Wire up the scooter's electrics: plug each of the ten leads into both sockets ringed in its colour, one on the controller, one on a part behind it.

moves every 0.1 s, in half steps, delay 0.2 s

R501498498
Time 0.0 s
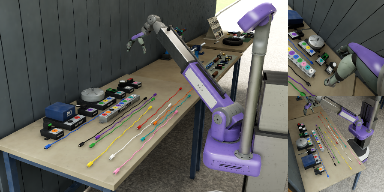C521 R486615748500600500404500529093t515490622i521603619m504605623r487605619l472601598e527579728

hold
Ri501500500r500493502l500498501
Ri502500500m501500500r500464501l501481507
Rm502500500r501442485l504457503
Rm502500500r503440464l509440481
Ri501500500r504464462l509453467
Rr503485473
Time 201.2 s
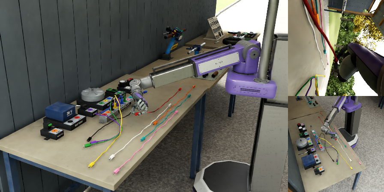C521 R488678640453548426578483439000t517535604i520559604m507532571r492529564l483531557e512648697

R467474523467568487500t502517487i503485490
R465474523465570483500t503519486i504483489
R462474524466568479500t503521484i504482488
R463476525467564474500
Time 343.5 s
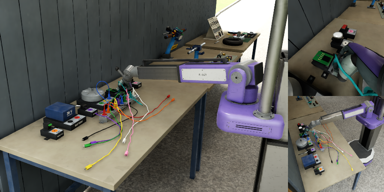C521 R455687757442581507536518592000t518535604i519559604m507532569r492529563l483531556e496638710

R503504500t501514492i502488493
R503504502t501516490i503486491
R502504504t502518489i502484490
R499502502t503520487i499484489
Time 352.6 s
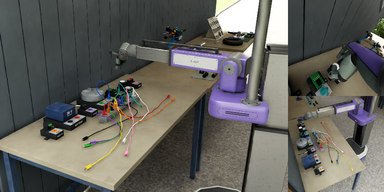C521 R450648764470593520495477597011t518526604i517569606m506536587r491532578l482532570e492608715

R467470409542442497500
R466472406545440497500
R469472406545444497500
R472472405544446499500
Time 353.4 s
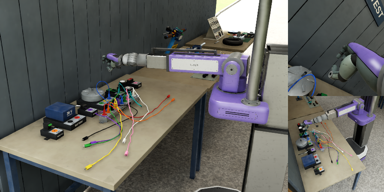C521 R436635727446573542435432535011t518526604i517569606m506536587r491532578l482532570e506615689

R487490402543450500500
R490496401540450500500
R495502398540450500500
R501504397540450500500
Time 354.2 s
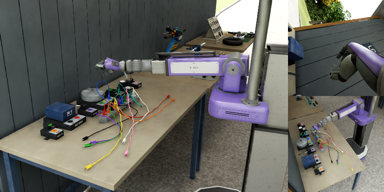C521 R432632683418549530443438446011t518526604i517569606m506536587r491532578l482532570e512619678

R523524391536444502500
R526528391533442503500
R529532386532438502500
R531536388529436502500
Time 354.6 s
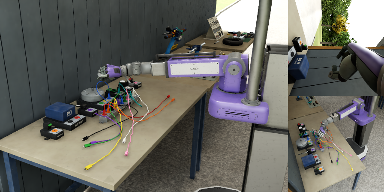C521 R436636659409541510472457414011t518526604i517569606m506536587r491532578l482532570e512621673

R534538387526430502500
R537540390522422501500
R539544386518416499500
R541546388515416497500
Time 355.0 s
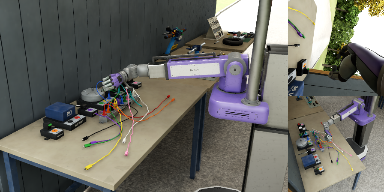C521 R443644634411540477515478404011t518526604i517569606m506536587r491532578l482532570e506623667

R541546390515420494500
R542546396515426494500
R543546405512434494500
R543546412511444496500
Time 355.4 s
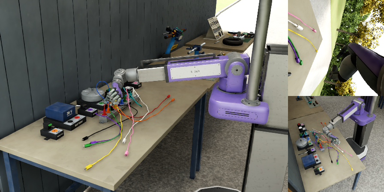C521 R453654609437546437566488426011t518526604i517569606m506536587r491532578l482532570e489626657

R541542420511454496500
R540540425510460497500
R538538434508468499500
R538536441506472499500
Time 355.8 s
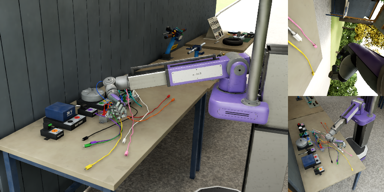C521 R464664589468553422590492457011t518526604i517569606m506536587r491532578l482532570e478631639

R536534450506476499500
R531530456503480500500
R527524468503486500500
R525522474503490500500
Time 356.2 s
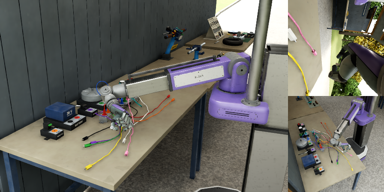C521 R472672576485558420597493477011t518526604i517569606m506536587r491532578l482532570e477637624

R519518485500492500500
R516516489
R511518496500498500500
R507520498
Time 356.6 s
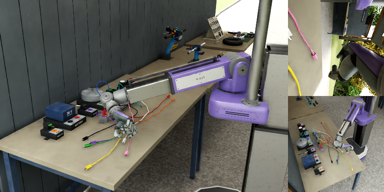C521 R478677570492559419599493485011t518526604i517569606m506536587r491532578l482532570e478641617

R503516500
R502510501
hold
hold
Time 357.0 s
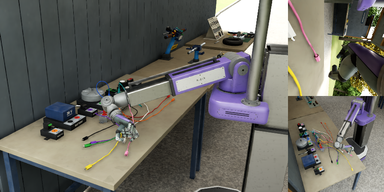C521 R479682569493559419599493486011t518526604i517569606m506536587r491532578l482532570e478644616

R502498501
hold
hold
hold
R502498504
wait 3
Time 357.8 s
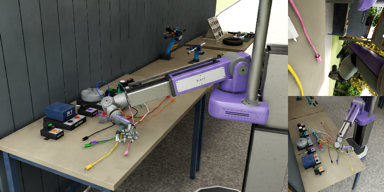C521 R479682570493559419599493486011t518526604i517569606m506536587r491532578l482532570e478645616

R503508500500498500500t500503500i501496499
R503520500500496500500m500500499
R501532498500492500500t501510497i502489495m500499497r500499496l501500498
R501538498500490500500t500501500i500499500m500501500r500500499l500500501
R502544497500492500500t500503499i500496499m500501500r500500499l501500500
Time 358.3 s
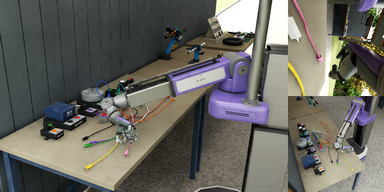C521 R479684570494559419599493488008t518528604i518567605m506536587r491532578l482532570e478647616

R503544500499494502500t499497501i499504502m500501502r500500501l500501502
R503540500t499498501
R502534501t500498501
R502526501
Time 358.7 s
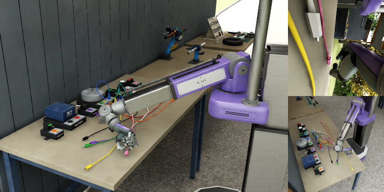C521 R479694569499558419600493493002t518532603i518562604m506536586r491531578l482532570e475655614

R502516501
hold
hold
Rt502500501i500499500
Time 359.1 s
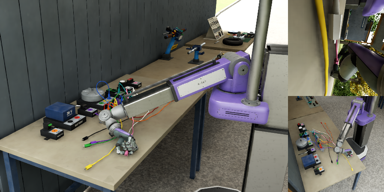C521 R479699569499558419600493494005t515531603i518565605m506537587r491531578l482533570e475660614

Rt502504502i500496500
Rt502504501
Ri500496500
Ri501495499
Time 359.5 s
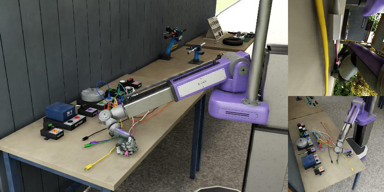C521 R479699569499558419600493494003t515532603i518565605m506537587r491531578l482533570e475660614

Rt502502500
Rt502500501i500499500
Rt502500499i500497498m500499499r500500499l501500500
Rt502503498i501494497m500498496r500499496l501499497
Rt503505497i502492496m500498496l502499496
Ri501493497m500498496r500499496l502499496
Rt502506498i501493497m500498496r500499496l502500496
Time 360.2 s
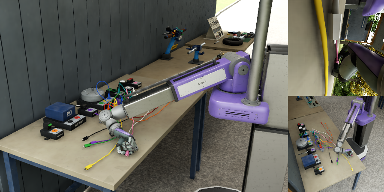C521 R480699569499558419600493494000t516534603i518563604m506536586r491531577l482532569e475660614

R500502503m500498496r500499496l501499496
R500500503m500499496r500499496l501499496
R500498503i501493497m500499496r500499496l501499496
R500490503m500499496r500499496
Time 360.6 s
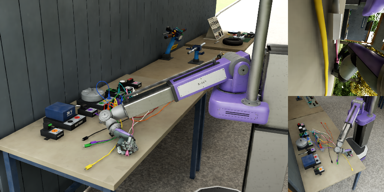C521 R480699569499558419600493494000t516535603i518562604m507533580r492530573l483531564e475660614

R500478503m500499496r500499496l500500498
R502470501i501495498m500499496r500499496l500500498
R502472501t501503498i501497499m500500497r500500496l500501499
R502482501t500502499i500498500m500501498l500501500
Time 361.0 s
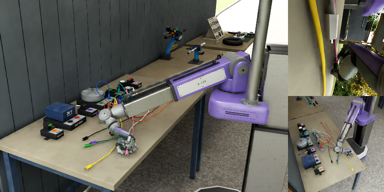C521 R479697569499558419600493494000t517535604i519561604m507532575r492528569l484530559e475658614

Rm500501500r500501499l500501502
Rm500501502l500500503
Rt500502498
R502496501t500503498i501496498m500501502r500501500l501500503
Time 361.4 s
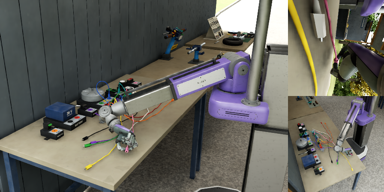C521 R479694569499558419600493494000t517535604i518562605m507532572r492529566l483531558e475655614

R502490501t500507496i501493496l501500502
R502484501t501509495i502491495m500500499r500500497l501500500
R502478501m500499497l501500498
R502474501t501510494i502491496m500499496r499500496
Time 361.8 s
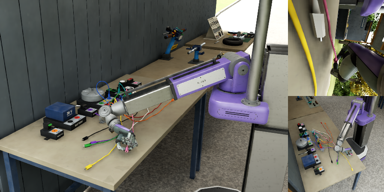C521 R479693569499558419600493494000t517535604i519561604m507533575r492530568l483531560e475654614

R502476501t500511494l500500499
R502480501i501492497l500500499
R502488501m500500499r500500498
hold
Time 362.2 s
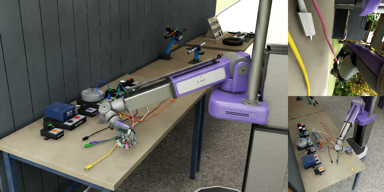C521 R479689569499558419600493494000t517535604i520560603m507532571r492529565l483531558e476650614

hold
hold
hold
hold
R502492501
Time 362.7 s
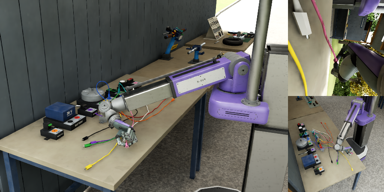C521 R479687569499558419600493494000t516536604i519560604m507532570r492529564l483531557e476649614

R502486501
R502478501
R499474502
R496474505
R494478508
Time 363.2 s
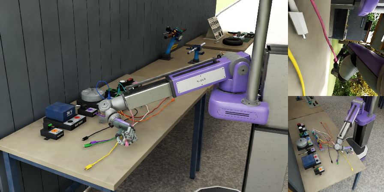C521 R479685569499558419600493494000t516536604i519560604m507532570r492529564l483531557e476647614

R492480514500504500500
R490482520500506500500
R489480527498508499500
R489478534498512499500
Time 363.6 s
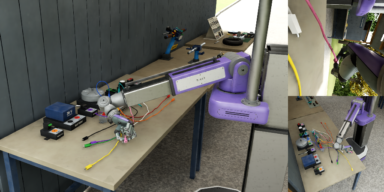C521 R478681571498558419600493493000t516536604i519560604m507532570r492529564l483531557e475644615

R487474543496516499500
R485472552496518499500
R483470558496520499500
R483468565494524498500t502511492i501492496
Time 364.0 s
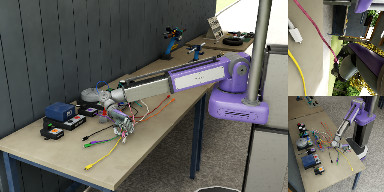C521 R474676577492557418598492485000t516536604i519560604m507532570r492529564l483531557e475641624

R484464571491530498500
R485464579491534498500
R485464585491540498500t501512492i502491496
R485462592490546500500t500511493i501492497
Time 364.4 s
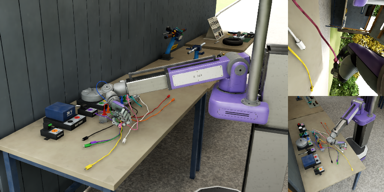C521 R470670590478554419594490468000t517536604i519560604m507532570r492529564l483531557e478637639

R486460600487556500500t500512492i501491496
R487460606487564500500t502514490i502489494
R489462610488572499500t502516489i503487492
R489462615487578497500t502518487i503485491
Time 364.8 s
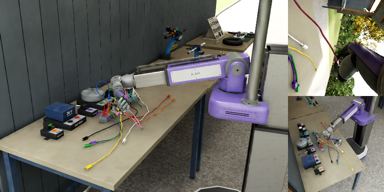C521 R465662609453549426579485440000t516536604i518560605m507532570r492529564l483531557e489633659

R493462618484578495500t502519486i503484490
R493462621482578494500t503521484i504482489
R493464621478574493500
R494466619475568493500t503521483i504483489
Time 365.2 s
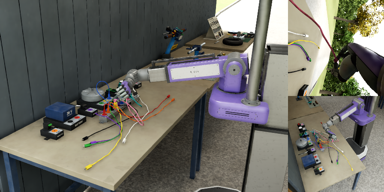C521 R460654634422545456537476410000t517536604i519559604m507532570r492529564l483531557e510630674

R495470618474560495500
R497472619472558496500
R498474617470556497500
R501476617468554498500
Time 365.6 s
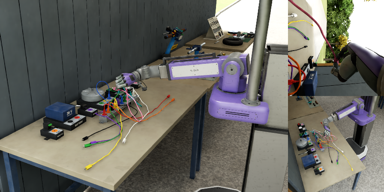C521 R458647660412545489490459409000t517536604i519559604m507532570r492529564l483531557e525628682

R505480615467550500500
R507482612466550499500
R509486613464550500500
R510488611463548502500
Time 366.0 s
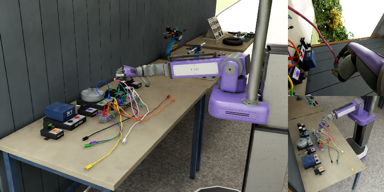C521 R457643685413548511459441431000t517537604i519559604m507532570r492529564l483531557e533627689

R513492608463546502500
R516496608462546501500
R518500607462546504500
R520502606461544505500
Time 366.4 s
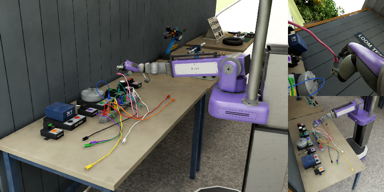C521 R459640709420554526440427466000t517537604i519559604m507532570r492529564l483531557e536627695

R522504603461544505500
R525506602460544507500t502521482
R526510601460542507500
R529514600460540507500
